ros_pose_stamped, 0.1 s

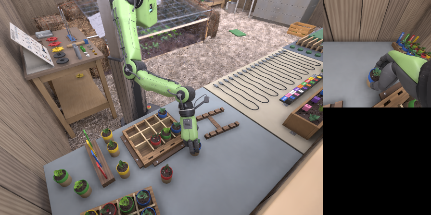R 580 -493 883, 25 8 -97, 29 -96 0, 40, tips 15 20 124, 23 75 125, 6 74 125, -10 40 63. Base. Camera 631 -906 1485, -32 64 -69, 90 44 -2
pose: {position: {x: 0.5801, y: -0.4933, z: 0.8834}, orientation: {x: -0.981, y: -0.144, z: -0.131, w: 0.019}}
gripper: {position: 0.0402}
thumb: {thumb_x: 0.0154, thumb_y: 0.0195, thumb_z: 0.1242}
index: {index_x: 0.0234, index_y: 0.0749, index_z: 0.1250}
middle: {middle_x: 0.0063, middle_y: 0.0744, middle_z: 0.1249}
ring: {ring_x: -0.0098, ring_y: 0.0404, ring_z: 0.0632}
base: {forward: 0.0000, left: 0.0000, turn_left: 0.000}

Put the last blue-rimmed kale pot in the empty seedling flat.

pose: {position: {x: 0.5804, y: -0.4926, z: 0.8982}, orientation: {x: -0.982, y: -0.136, z: -0.131, w: 0.018}}
gripper: {position: 0.0255}
thumb: {thumb_x: 0.0160, thumb_y: 0.0267, thumb_z: 0.1226}
index: {index_x: 0.0228, index_y: 0.0699, index_z: 0.1249}
middle: {middle_x: 0.0063, middle_y: 0.0705, middle_z: 0.1239}
ring: {ring_x: -0.0098, ring_y: 0.0404, ring_z: 0.0608}
